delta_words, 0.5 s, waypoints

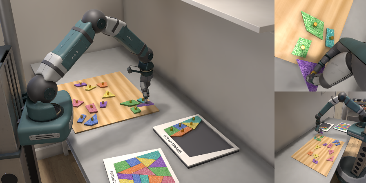R 9 914 1646, 10 82 -57, -6 57 82, 4, tips 21 23 125, 19 43 117, 5 40 64. Base. Camera 985, -2 46 89, 100 4 0

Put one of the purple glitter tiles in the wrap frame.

R right 135 up 2 near 86 tipaway 8 cw 53 tipright 4 close 4t500509498i501496498m500500500 B500500500
